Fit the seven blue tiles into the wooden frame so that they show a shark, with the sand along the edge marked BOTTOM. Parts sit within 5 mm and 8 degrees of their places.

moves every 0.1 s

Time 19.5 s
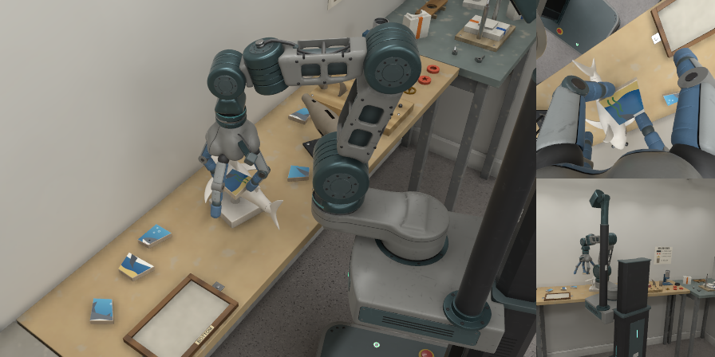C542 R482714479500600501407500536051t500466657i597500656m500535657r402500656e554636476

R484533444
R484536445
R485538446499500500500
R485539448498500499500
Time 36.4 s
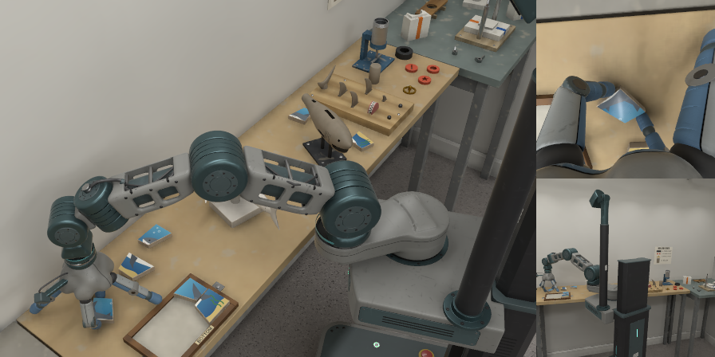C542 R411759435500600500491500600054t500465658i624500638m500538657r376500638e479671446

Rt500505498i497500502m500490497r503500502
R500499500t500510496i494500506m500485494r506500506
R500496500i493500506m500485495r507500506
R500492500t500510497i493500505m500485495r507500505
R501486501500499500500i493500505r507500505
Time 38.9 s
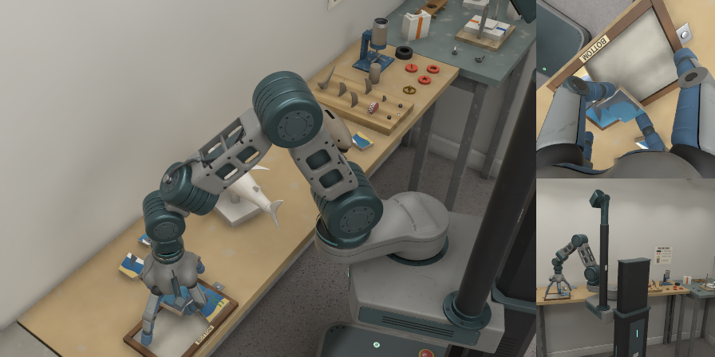C542 R452753434496600503411495546051t500466657i597500656m500536657r403500656e508641446

R500509499
R501509500
R501507500
R501503502
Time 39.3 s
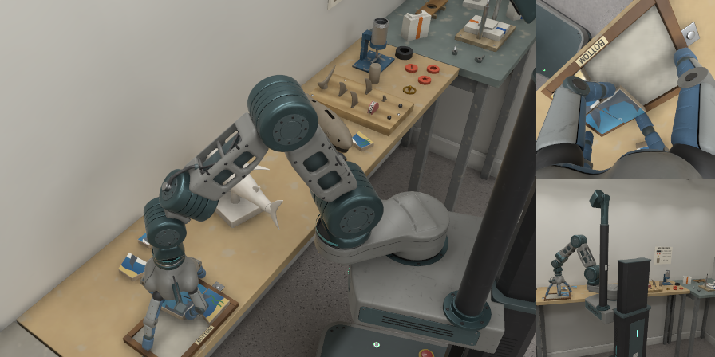C542 R453756434496600504412495546051t500466657i597500656m500536657r403500656e507642445

R501502503
hold
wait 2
Rt500505499m500492498
R500501500t500501500m500501500
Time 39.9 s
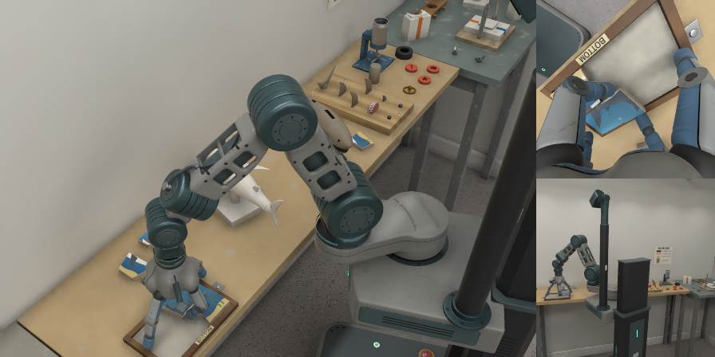C542 R453757435496600504412494546051t500466657i597500656m500536657r403500656e506642446

R500500500t500498500m500502500
R500499500t500496500m500504500
R500496500t500488500i508500496m500510500r492500496
R500492501i514500492m500508500r483500491
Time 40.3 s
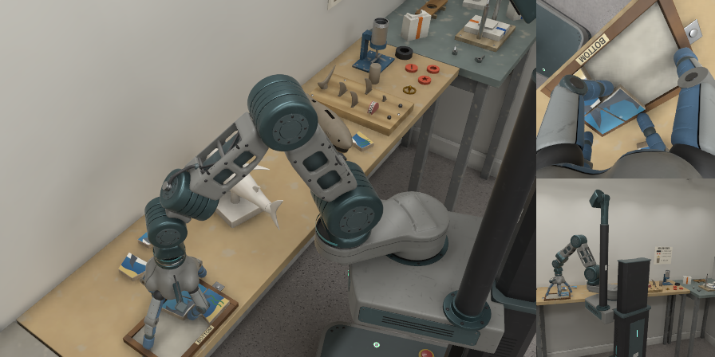C542 R453756435496600504412494546058t500462657i598500655m500540657r403500655e507642446

R500486501i519500488r484500491
R498481503i516500489r484500489
R492477509500501500500i512500491r488500491
R483477518499502499500i508500494r491500493
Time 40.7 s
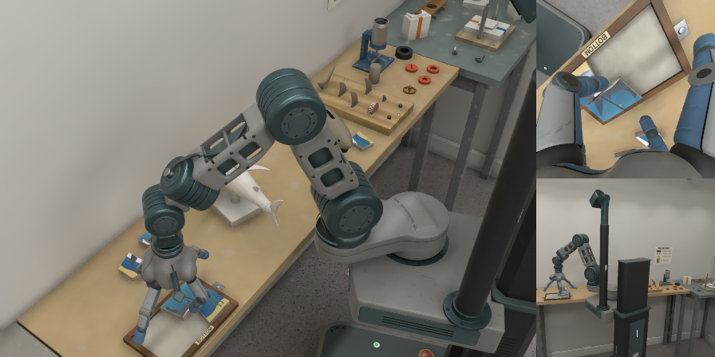C542 R452750435496600504412494546075t500453657i617500644m500547657r384500644e510640448

R472483531499504498500i505500496r495500495
R462491541498506498500
R458500546498506498500r498500499
R459507546498506498500i501500499
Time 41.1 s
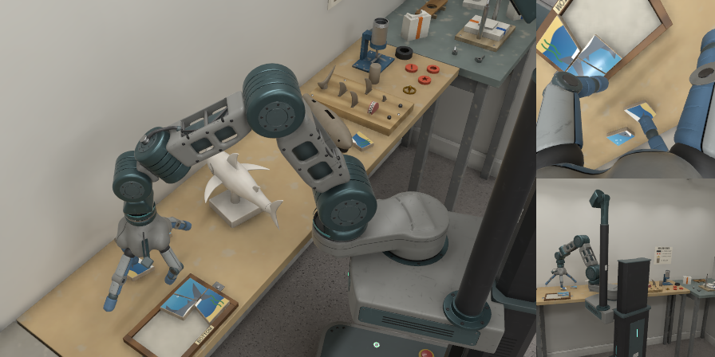C542 R439744449498600502415497552075t500453657i623500639m500547657r377500639e501644456

R466514538499505499500
R474519528499504500500
R485518516
R493514508500501501500
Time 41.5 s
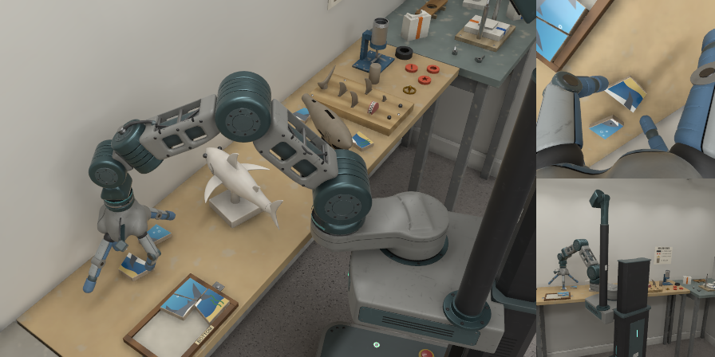C542 R426751464501600500418501558075t500453657i624500638m500547657r376500638e490652464

R498507502
hold
hold
hold
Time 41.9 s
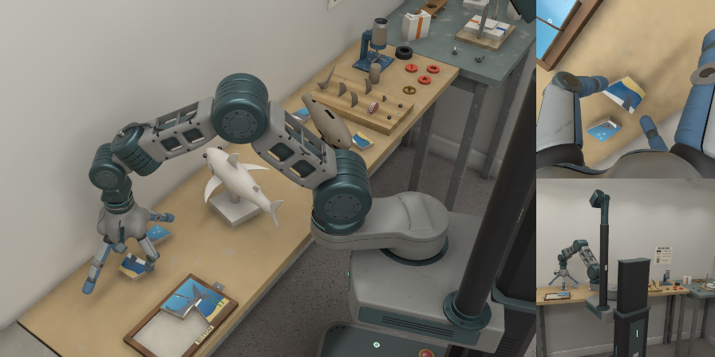C542 R425753465500600500419500558075t500453657i624500638m500547657r376500638e489653464

R500504500t500494500m500506500
R500509500
R500512500
R501512500
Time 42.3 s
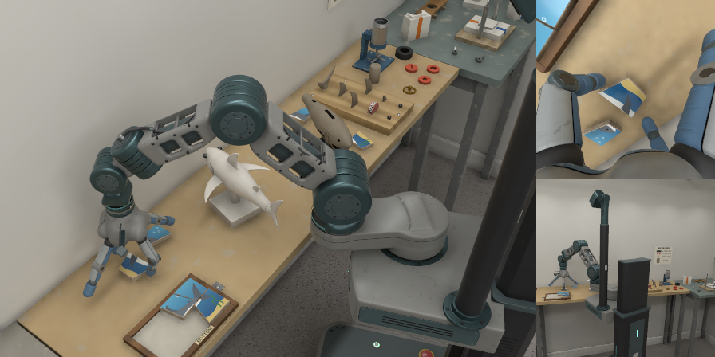C542 R425756465500600500419500558085t500448657i624500638m500552657r376500638e488654464

R501510500
R500507500
R499504500
hold
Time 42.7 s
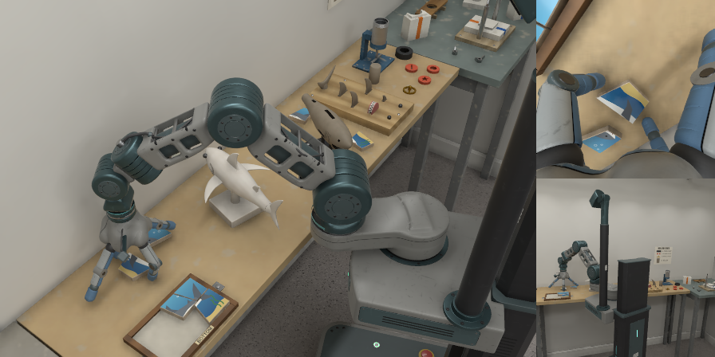C542 R425759465500600500419500558086t500447657i624500638m500552657r376500638e487656464

hold
hold
Rt500512500m500488500
hold
Rt500512500m500488500
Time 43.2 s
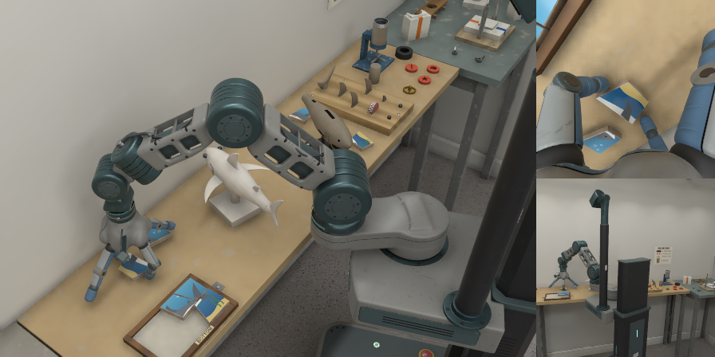C542 R425759465500600500419500558074t500454658i624500638m500547657r376500638e487656464

Rt500511500m500489500
Rt500503499i499500501m500496499
Rt500504498i496500504m500491497r503500503
Rt500508497i493500506m500485495r507500506
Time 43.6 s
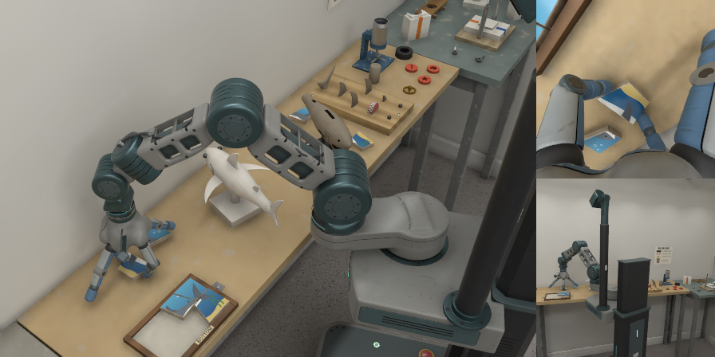C542 R425759465500600500419500558060t500461658i624500638m500540658r376500638e487656464

Rr507500506
R501498500t500511497i493500505m500485496r507500505
R501495500i493500505r507500505
R501489499i493500505r507500505
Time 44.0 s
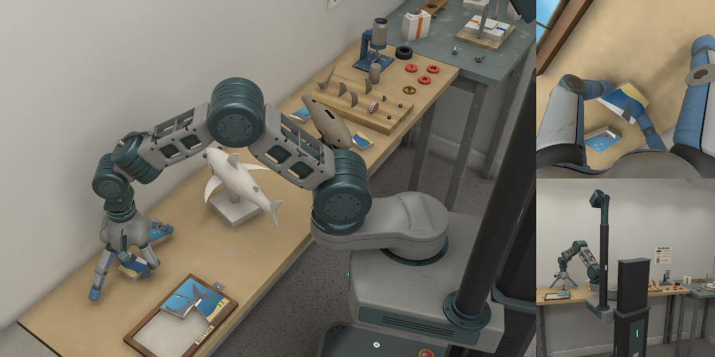C542 R426758465500600500419500558058t500462657i614500646m500539657r385500646e487655464

R501483499i493500505m500484495r507500505
R503478496500495500500t500509497i493500505r507500505
R508474491499489499500i493500504r507500504
R515475483499481498500i493500504r506500504
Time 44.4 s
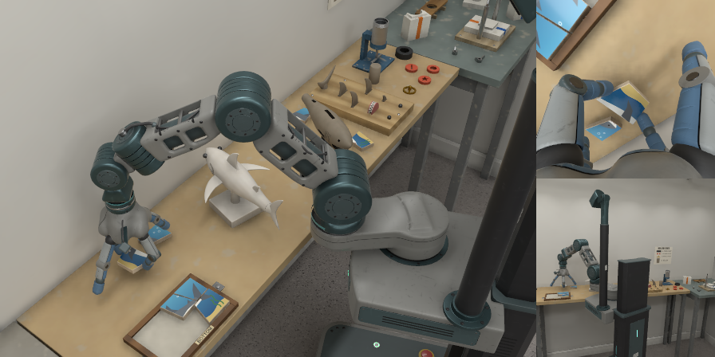C542 R427750463500600500415500552058t500462657i606500652m500539657r394500652e491651463

R521479475499473498500
R525485470499468497500i494500503r504500502
R527490468499466496500r500500499
R527494468500465496500
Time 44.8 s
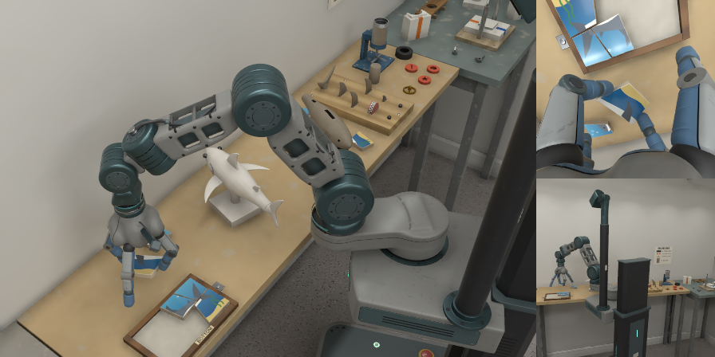C542 R437743451504600499401504510058t500462657i599500655m500539657r398500654e499645459

R527496468500464496500i498500501r502500501
R527498468501464496500r505500503
R527500468501465496500
R527503467502465496500
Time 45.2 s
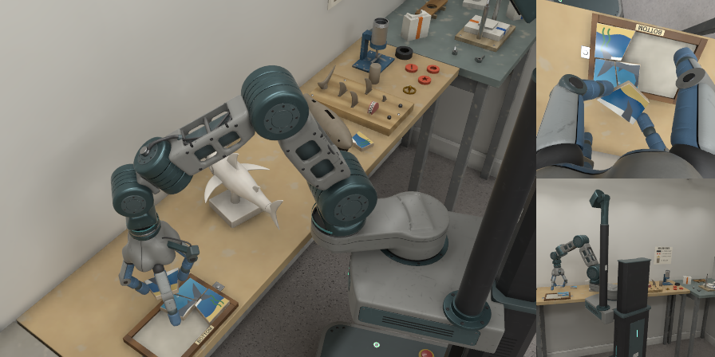C542 R449742438508600504409509459058t500462657i598500656m500539657r401500656e504643453

R527506468502466497500
R524511472502470497500
R519515478501476498500
R512516485500483499500
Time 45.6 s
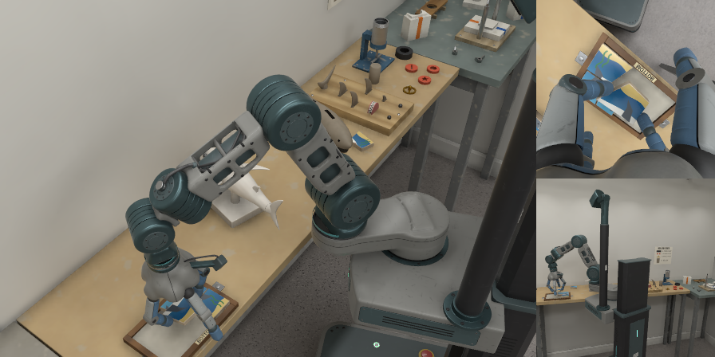C542 R458746426509599510436514424058t500462657i598500656m500539657r402500656e507642445

R507514492500491499500
R503509497500497500500
R501504499500499500500
hold
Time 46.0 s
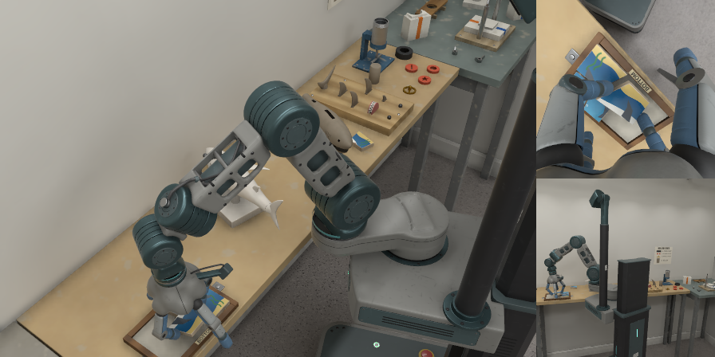C542 R460751424509599511443514419058t500462657i597500656m500539657r402500656e506643443

hold
hold
R500501500499500499500
R501504500499500498500
R500510501
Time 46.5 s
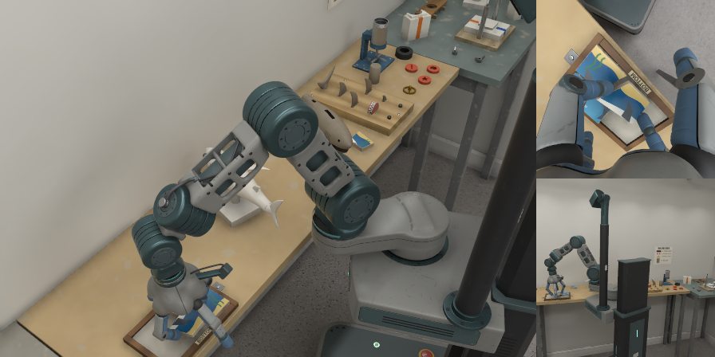C542 R461752424510599511443514419058t500462657i597500656m500539657r402500656e505644443

R500514500
R500510501
R500504501
hold
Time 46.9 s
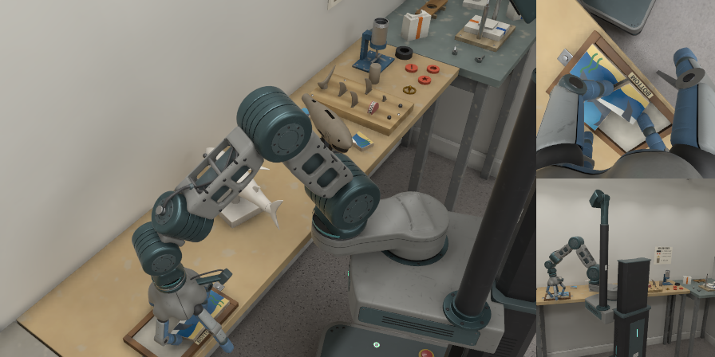C542 R461756424511599511443515419058t500462657i597500656m500539657r402500656e503645442

R501499501
hold
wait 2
R500501500t500506498m500487496r499500499
Rt500502500m500496499r499500500
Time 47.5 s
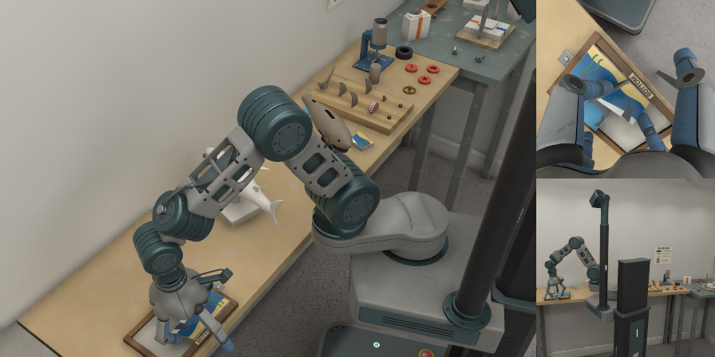C542 R461756424510599510443515419058t500462657i597500656m500539657r402500656e503645443

Rt500499500m500501500r500500501
R500499501t500497500m500503500r501500500
R500496501t500495500m500505500r501500500
R500492501t500489500i513500493m500510500r494500496
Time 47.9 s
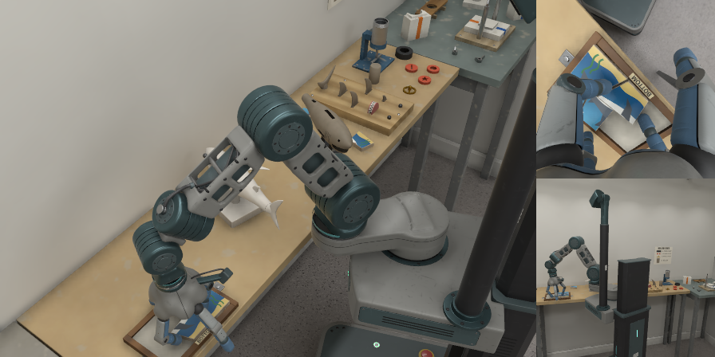C542 R461755424510599511443515419065t500459657i597500656m500542657r402500657e504645443

R500487501i517500490r485500491
R501482503500501500500i516500490r479500485
R503474512500503500500i513500490m500502500r483500488e515489510
R506468524499506500500i511500491r489500491e522485519
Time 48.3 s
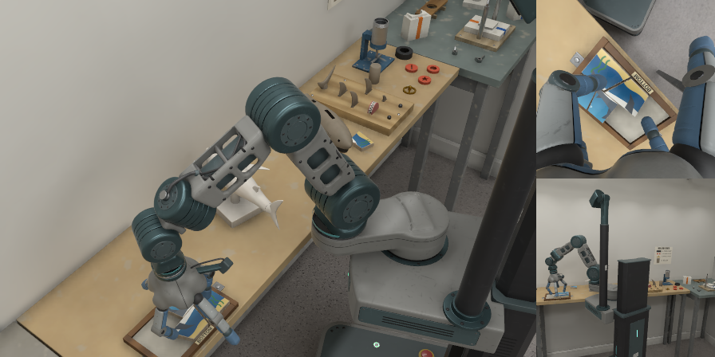C542 R461747426510599510442514420082t500450657i615500645m500550657r383500644e508642445

R509467537498509502500t500499501r494500495
R512470547497511504500i505500496r496500496
R513473553496513505500
R514476555496514505500
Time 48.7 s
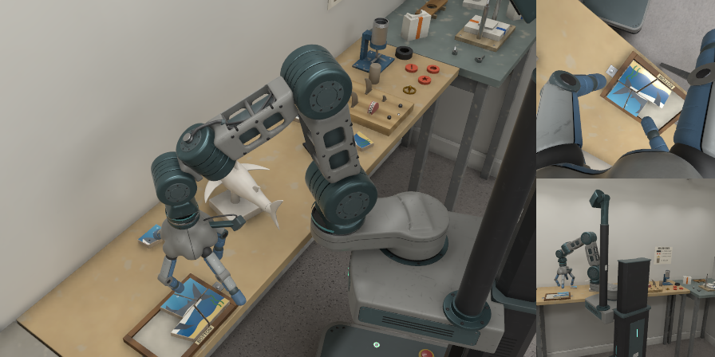C542 R466734444506600504429507430083t500449658i624500638m500550657r377500639e523635460

R514478556497514505500r499500499
R514480556498514504500
R514481556499514502500
R514481556500514500500
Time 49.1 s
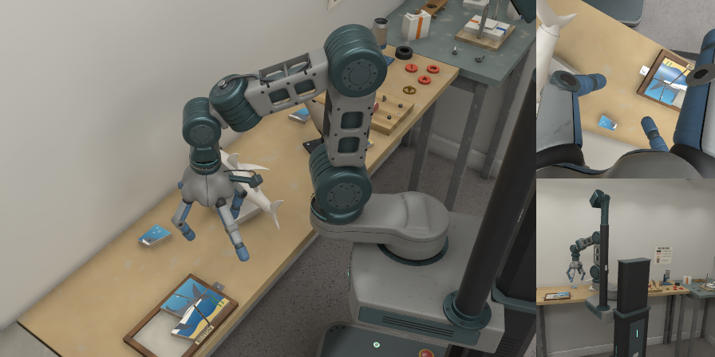C542 R472726468500600500416500445083t500449658i624500638m500550657r376500638e539634472

R513482557500514500500
R514483557500514499500
R515484557501514499500
R515486557501514500500
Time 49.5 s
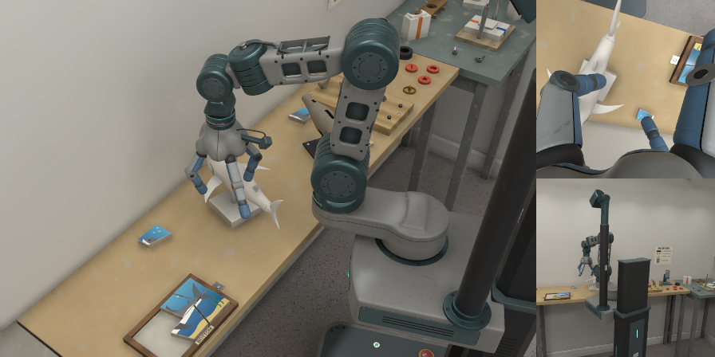C542 R478718492500600499407500464083t500449658i624500638m500550657r376500638e546634477

R516488557501514500500
R518490558500513499500
R521494557500513499500
R523497557501513500500
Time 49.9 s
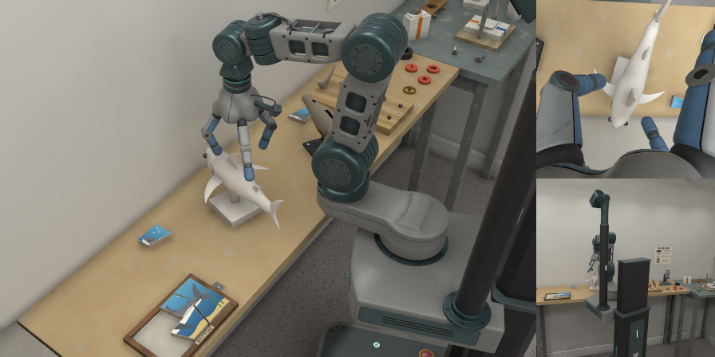C542 R485714513500600499402500480083t500449658i624500638m500550657r376500638e548634483

R526499556501512500500
R528501555501512500500
R529503554500512500500
R529503554501512500500
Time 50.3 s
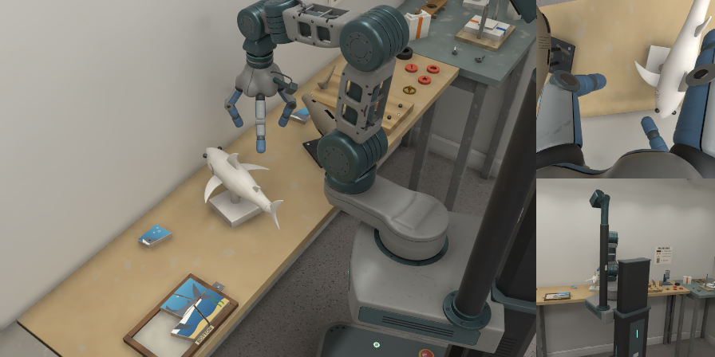C542 R498714540500600499400500501083t500449658i624500638m500550657r376500638e548634491

R530504554501512500500
R530505554501512500500
R531506554500512499500
R530506553501512499500
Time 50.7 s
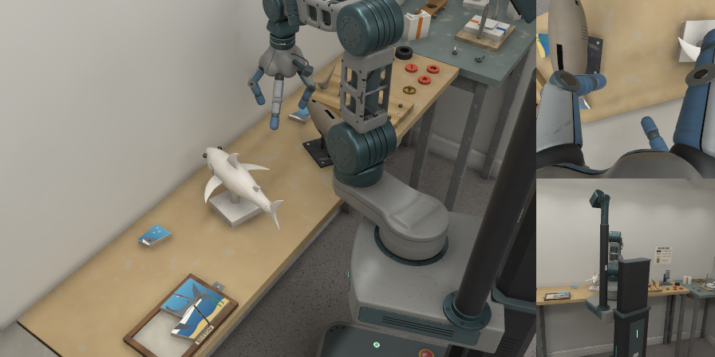C542 R509716560500600499401500516083t500449658i624500638m500550657r376500638e548634504

R530508553501512500500
R529511552501512500500
R528516552501514500500
R525521550501515500500
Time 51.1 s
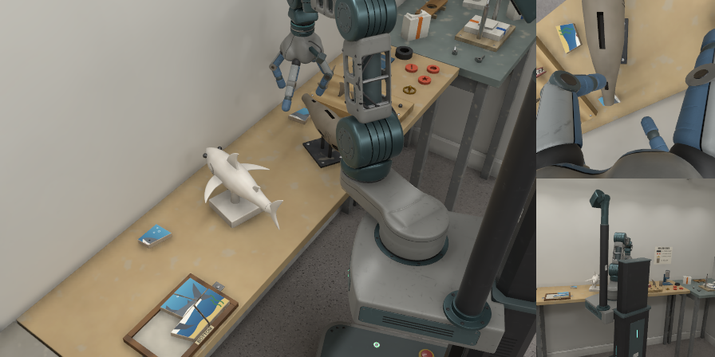C542 R522720582500600499406500533083t500449658i624500638m500550657r376500638e548637520

R519528544503517499500
R512536538504518498500
R503543530506518497500
R497546524507518496500
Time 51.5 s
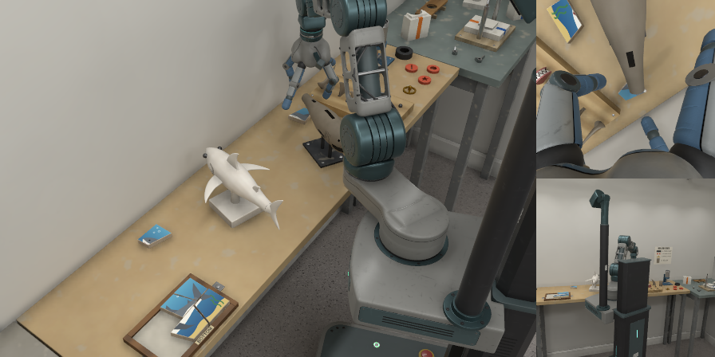C542 R529736602503600503419501558083t500449658i624500638m500550657r376500638e546643536

R494542517505514497500
R493535512503510498500
R494525508502506499500
R495516504501503500500
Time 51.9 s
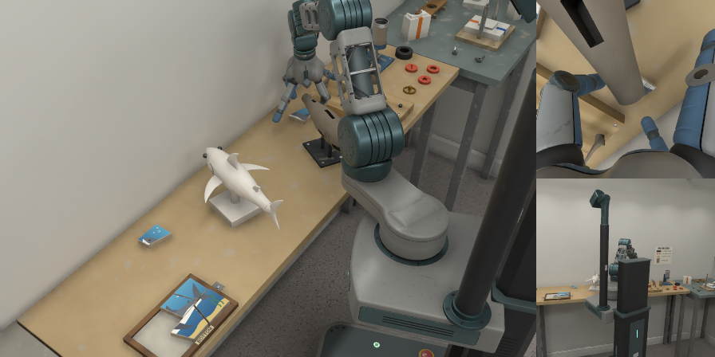C542 R528751608507600506429501571083t500449658i624500638m500550657r376500638e541650544

R497507501
R499502500
hold
hold
R500504500t500505500m500495500
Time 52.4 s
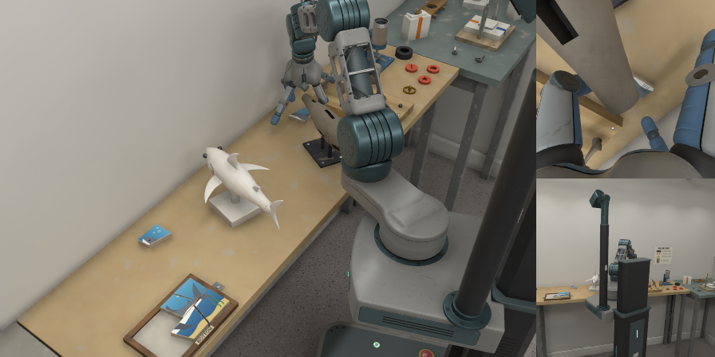C542 R527753608507600506430500571083t500449658i624500638m500550657r376500638e540651545

R500509500
R500512500t500506500m500495500
R500512500t500506500m500495500
R500510500t500503499
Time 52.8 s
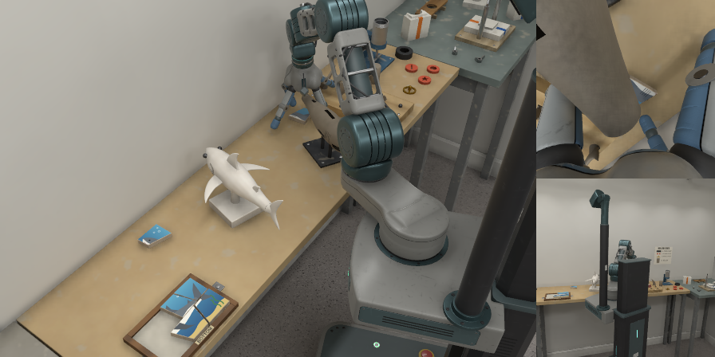C542 R527757608507600506430500571070t500456658i624500638m500545657r376500638e540653546

R500508500t500506498i498500502m500491498r502500501
Rt500503499i499500500m500497499r500500499
Rt500505499i499500501m500493498r502500502
Rt500498501i501500499m500503501r498500499
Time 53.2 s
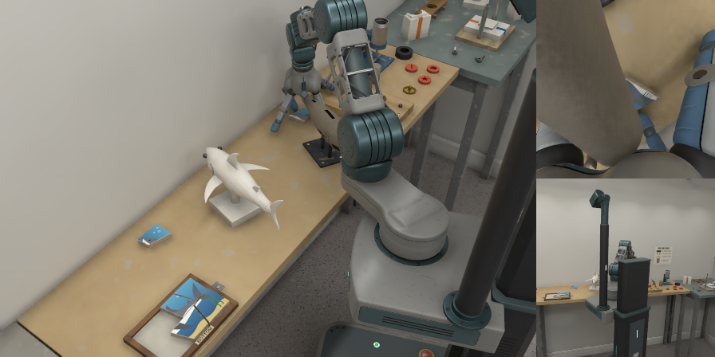C542 R527759608507600506430500571060t500460656i623500639m500539656r377500639e540654547

Rm500503501
Rt500504501m500497501
Rt500511501m500489501
Rt500512500
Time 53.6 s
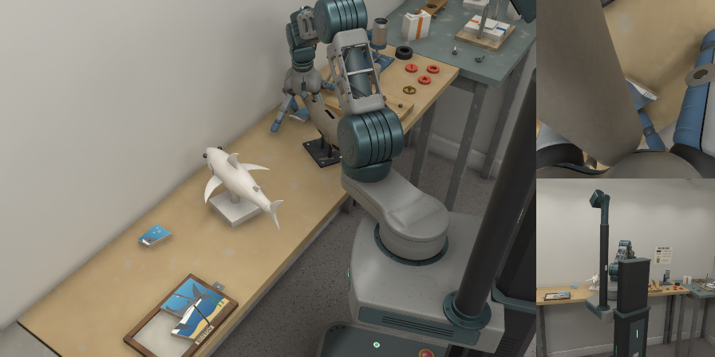C542 R527759608507600506430500571052t500465658i624500638m500536657r376500638e540654547

Rt500513500m500488500
Rt500503499m500497499
Rt500505498i499500501m500492497r502500502
Rt500508496i495500504m500486494r505500505
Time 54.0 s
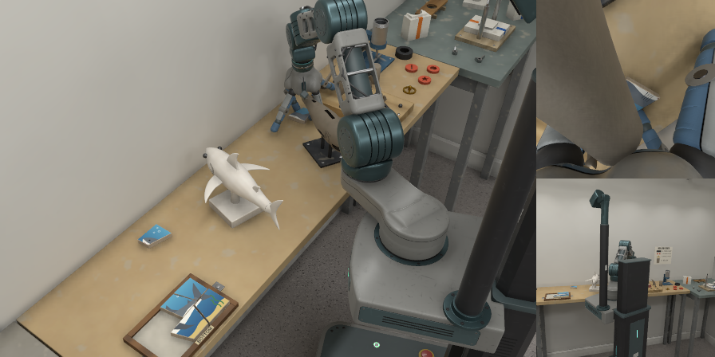C542 R527759608507600506430500571037t500473657i624500639m500529658r376500638e540654547

Rt500510496i493500506m500484494r507500506
Ri493500506r507500506
R500497499t500510496i493500505m500485494r507500505
R500492499i493500505r507500505
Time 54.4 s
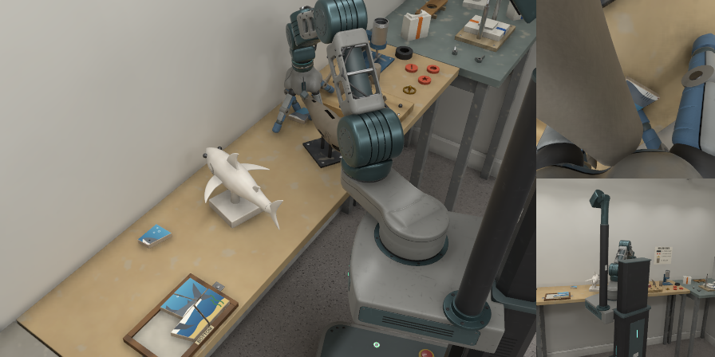C542 R527759608507600506430500571035t500474657i616500645m500528657r384500645e540653547

R501485499i493500505r507500505
R502478501i493500505r507500505
R504466506500501500500i493500505r507500505
R506456510
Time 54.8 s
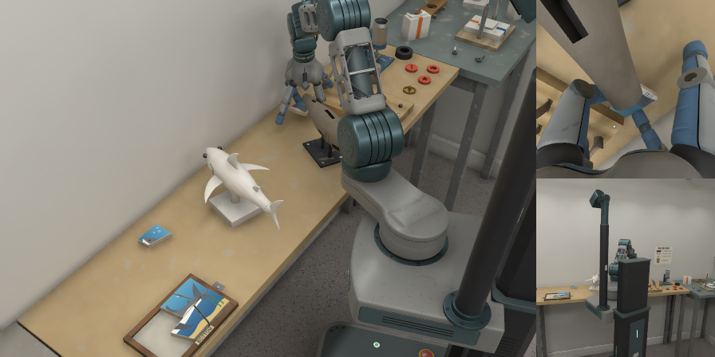C542 R528749609507600507430500572035t500474657i607500651m500528657r393500651e541650544

R505450510497499503500i499500501r502500501
R501450506494496505500i503500498r498500498
R496455496495494505500
R490463483496493503500i503500498r502500501
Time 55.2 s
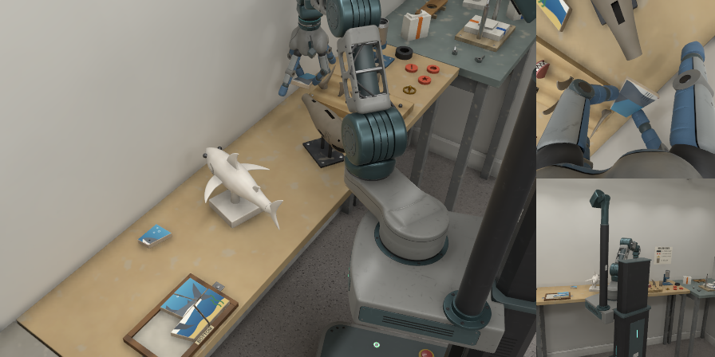C542 R529731612502600502428500569035t500474657i607500652m500528657r394500652e546647542

R482469467498491501500r506500503
R476474456499489500500
R472479447500488500500r505500502
R471483444500488500500r505500502
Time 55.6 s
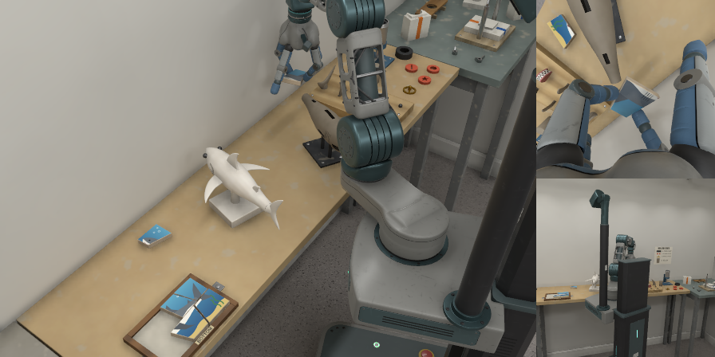C542 R519718594500600501418500557035t500474657i609500650m500528657r399500654e544639527

R471486443499489500500
R471488443499489500500
R471490443499488500500
R471490442499488500500
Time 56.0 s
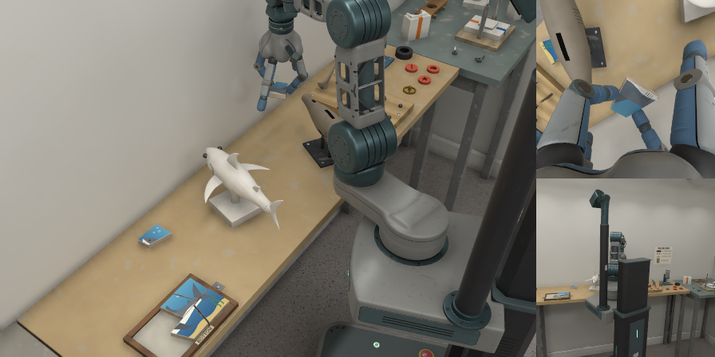C542 R507713570500600501409500542035t500474657i609500650m500528657r402500655e544635509

R471490442499488500500
R472491442499489500500
R472492442499489500500
R472492443499488500500
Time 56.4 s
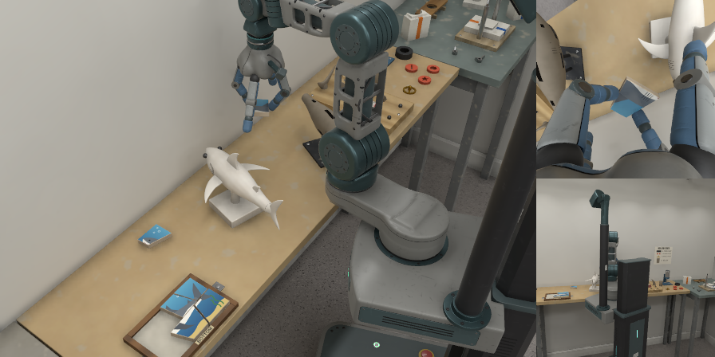C542 R495709546500600501404500527035t500474657i609500650m500528657r402500655e545634494

R472492443499488500500
R472493442499488500500
R472495442499488500500
R473498442499487500500
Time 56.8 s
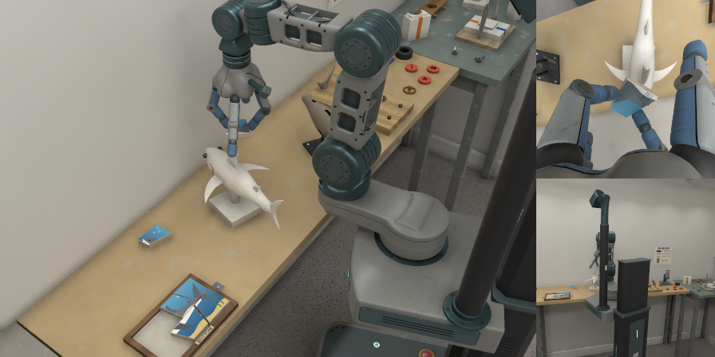C542 R483706521500600500400500509035t500474657i609500650m500528657r402500655e545634484

R474504443500487500500
R475510443500486500500
R476515444499486500500
R477519445499486500500
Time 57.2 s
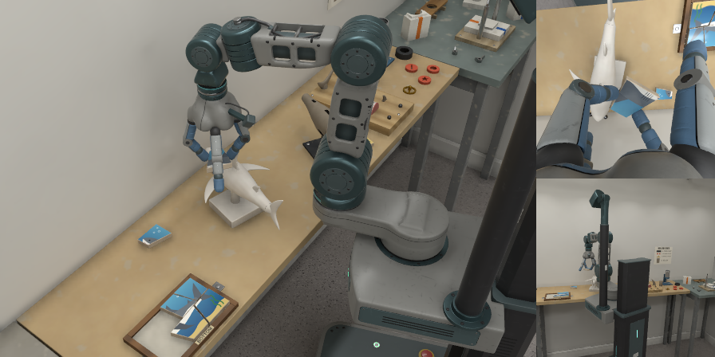C542 R472710497500600500401501489035t500474657i609500650m500528657r402500655e541634479

R478523446499485500500
R478525446499485501500
R479526447499485501500
R480526447500485500500
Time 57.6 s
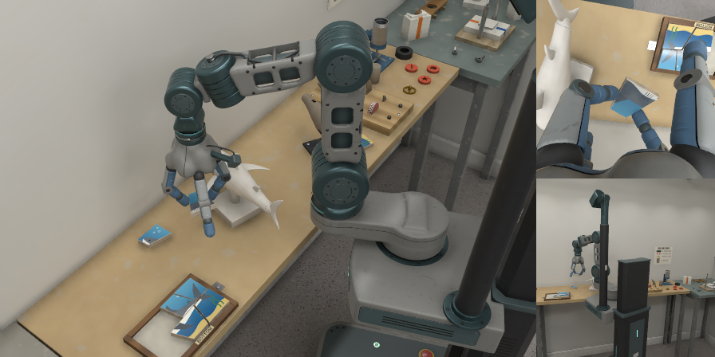C542 R463720474500600500405500468035t500474657i609500650m500528657r402500655e531634473

R479526447501486499500
R479527447502486497500
R479527449504486495500
R480528450507486493500
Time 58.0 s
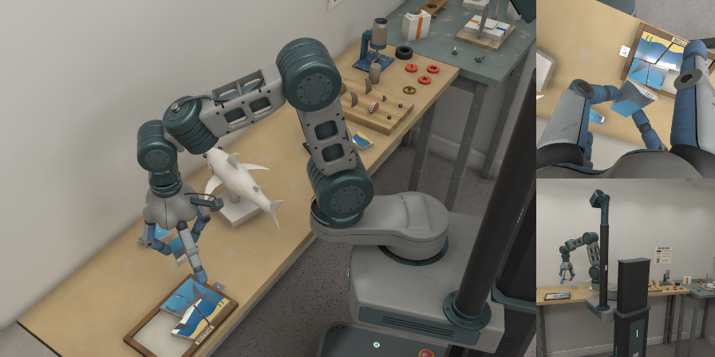C542 R454731452505600504414507449035t500474657i609500650m500528657r402500655e515637462

R481530450508486493500
R482532452508487494500
R486531461505489496500
R489528472502492499500
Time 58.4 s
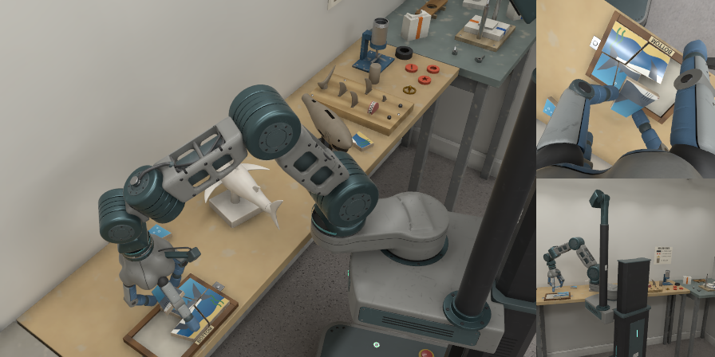C542 R447745432513598516426521436035t500474657i609500650m500528657r402500655e498648444

R493520484500495500500
R496513491500497501500
R498507496
hold
